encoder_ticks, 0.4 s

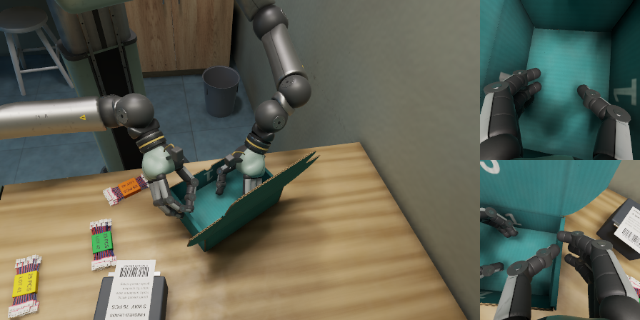R joints 26 32 -77 114 56 -68 101, 546 -101 894, 78 -1 -62, 14 -97 19, 11, tips 0 -9 142, 23 5 142, 0 20 146, -23 14 148. L joints 36 25 -46 81 -65 -21 111, 554 22 826, 13 -57 -81, -99 -5 -13, 55, tips 0 36 144, 23 -37 146, 0 -37 147, -23 -49 146. Torso joints 803. Base. Camera 868 -277 1515, -45 45 -77, 63 77 9
2340,2416,1175,3340,2687,1278,3194,11,0,-9,142,23,5,142,0,20,146,-23,14,148,2462,2336,1526,2967,1314,1809,3312,55,0,36,144,23,-37,146,0,-37,147,-23,-49,146,803,0,0,2048

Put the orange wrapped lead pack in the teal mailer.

2208,2534,1362,3478,2323,1357,3457,25,0,-20,145,23,18,146,0,25,147,-23,21,147,2491,2405,1552,3074,1233,1845,3418,59,0,39,145,23,-38,146,0,-37,147,-23,-38,146,805,0,0,2048
